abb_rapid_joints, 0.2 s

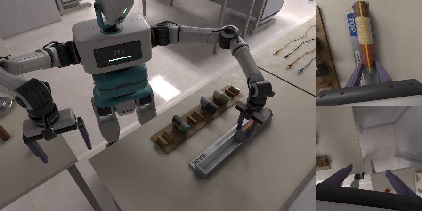R joints 119 41 -103 79 -70 101 -143, 513 -270 259, 0 0 -100, 0 -100 0, 128. L joints 100 56 -113 68 -80 78 120, 533 456 49, 1 1 -100, 94 33 1, 47. Torso joints 364. Base. Camera 985 -110 874, -66 22 -72, 34 94 -3
T_ROB_R: MoveAbsJ [119.2,41.3,-102.8,78.7,-70.0,101.0,-143.1], vmax, fine, tool0;
T_ROB_R: g_MoveTo 128.0;
T_ROB_L: MoveAbsJ [100.2,55.9,-113.1,68.5,-79.8,78.3,119.8], vmax, fine, tool0;
T_ROB_L: g_MoveTo 46.9;
Set_torso [363.5];
Set_base [0.0,0.0,0.0];

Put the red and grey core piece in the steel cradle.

T_ROB_L: MoveAbsJ [100.0,56.0,-113.1,68.4,-79.8,78.2,120.1], vmax, fine, tool0;
T_ROB_L: g_MoveTo 61.9;
